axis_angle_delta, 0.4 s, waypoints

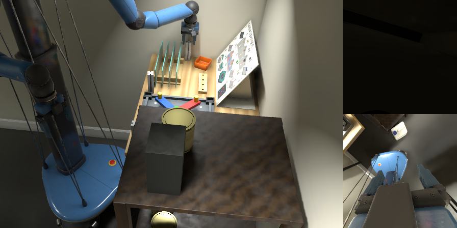R 233 -215 189, 14 0 -99, 0 -100 0, 94. L 260 696 120, -11 18 -98, 85 53 0, 48. Base. Camera 1025 -688 1043, -39 62 -69, 84 55 2

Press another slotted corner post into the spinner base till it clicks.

right position: 0.0 0.0 0.0
left position: 0.0 0.0 -1.2; rotation: 0.77 -0.58 -0.27 0.1
base: 0.0 0.0 0.0
